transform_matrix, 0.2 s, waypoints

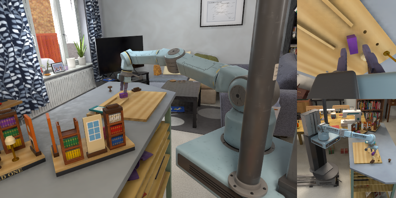R 787 97 63, 6 18 -98, 100 3 6, 37. Camera -281 599 393, 80 -50 -32, -54 -84 -4
matrix: -0.036 0.998 0.058 0.787 0.984 0.025 0.176 0.097 0.174 0.064 -0.983 0.063; gripper: 0.037

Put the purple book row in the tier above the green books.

matrix: -0.029 0.997 0.068 0.789 0.985 0.017 0.173 0.098 0.171 0.072 -0.983 0.054
